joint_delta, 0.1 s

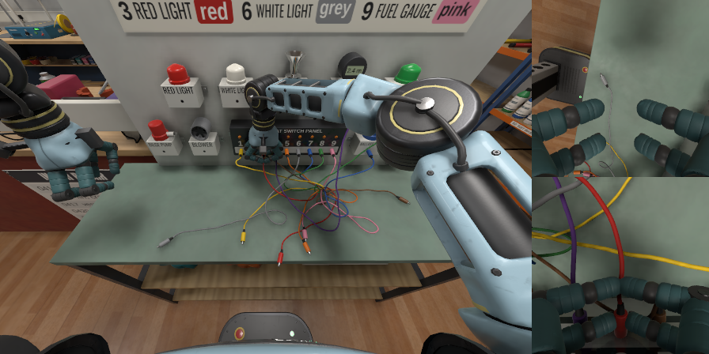R joints 110 -3 -121 54 -55 77 137, 555 7 107, 2 0 -100, 0 100 0, 0, tips 19 -6 108, 19 6 108, -19 11 108, -19 -10 108. L joints 122 80 -95 120 -71 110 59, 359 328 222, 0 0 -100, 96 27 0, 25, tips 19 21 109, 19 -21 109, -19 -21 109, -19 21 109. Torso joints 644. Base. Head 0 48. Camera 127 2 503, 67 0 -74, 0 -100 0

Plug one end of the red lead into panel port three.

R478479499439501517473500t500511491i500484486m500483485r500516486 L497496498494498498497501t500501500i500500500m500500500r500501500 B500500500 E500500
